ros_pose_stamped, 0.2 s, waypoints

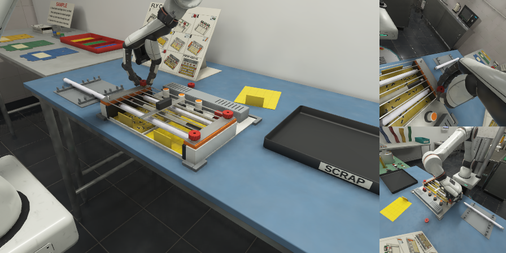R 592 158 85, -1 0 -100, -47 88 0, 18, tips 21 48 176, 34 86 177, 9 88 177, -15 61 79, -31 59 72. Base. Camera 69 -472 380, 67 55 -50, 64 -77 1
pose: {position: {x: 0.5916, y: 0.1583, z: 0.0846}, orientation: {x: 0.244, y: -0.970, z: -0.001, w: 0.002}}
gripper: {position: 0.0179}
thumb: {thumb_x: 0.0214, thumb_y: 0.0476, thumb_z: 0.1758}
index: {index_x: 0.0336, index_y: 0.0855, index_z: 0.1774}
middle: {middle_x: 0.0093, middle_y: 0.0880, middle_z: 0.1774}
ring: {ring_x: -0.0148, ring_y: 0.0605, ring_z: 0.0795}
little: {little_x: -0.0312, little_y: 0.0595, little_z: 0.0723}
base: {forward: 0.0000, left: 0.0000, turn_left: 0.000}

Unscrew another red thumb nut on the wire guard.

pose: {position: {x: 0.5917, y: 0.1577, z: 0.0837}, orientation: {x: 0.249, y: -0.969, z: -0.001, w: 0.003}}
gripper: {position: 0.0168}
thumb: {thumb_x: 0.0210, thumb_y: 0.0470, thumb_z: 0.1758}
ring: {ring_x: -0.0143, ring_y: 0.0602, ring_z: 0.0794}
little: {little_x: -0.0305, little_y: 0.0594, little_z: 0.0725}
